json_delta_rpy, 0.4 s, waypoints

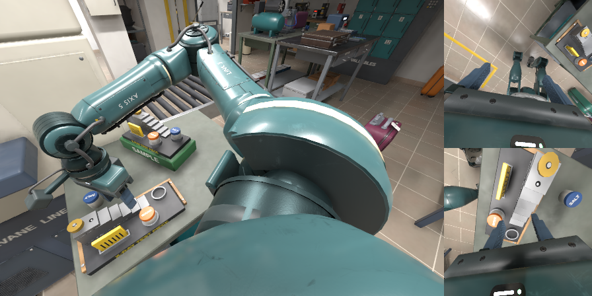R 382 -157 98, 1 -1 -100, 99 12 0, 55. L 307 173 296, 0 0 -100, 0 -100 0, 110. Base. Head -65 43. Camera 64 -75 471, 30 -66 -69, -91 -42 0

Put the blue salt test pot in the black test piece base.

{"right": {"position": {"x": 136.1, "y": 22.1, "z": -18.3}, "rotation": {"roll": 0.1, "pitch": -0.4, "yaw": -21.0}}, "left": {"position": {"x": 0.0, "y": 0.1, "z": -0.1}}, "base": {"forward": 0.1, "left": 0.0, "turn_left": 0.0}}
